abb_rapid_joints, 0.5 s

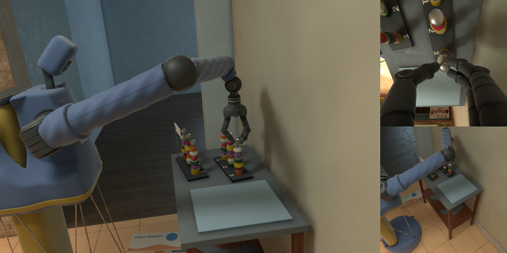R joints 112 14 -106 82 -83 21 161, 846 15 201, 1 -1 -100, 100 -7 1, 15, tips 0 -20 176, 15 16 178, -15 18 178. Torso joints 613. Base. Camera 556 -1371 736, 5 95 -31, 99 -8 -9
MoveAbsJ [111.6,13.8,-105.9,82.1,-82.8,21.4,160.8], vmax, fine, tool0;
g_MoveTo 15.0;
Set_thumb [0.0,-20.2,176.3];
Set_index [15.2,16.4,178.2];
Set_middle [-15.2,18.3,177.8];
Set_torso [613.2];
Set_base [0.0,0.0,0.0];

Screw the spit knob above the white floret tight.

MoveAbsJ [113.9,13.1,-110.0,82.7,-79.4,24.2,123.4], vmax, fine, tool0;
g_MoveTo 30.0;
Set_thumb [0.0,-26.3,176.3];
Set_index [15.2,26.3,178.2];
Set_middle [-15.2,25.3,177.7];
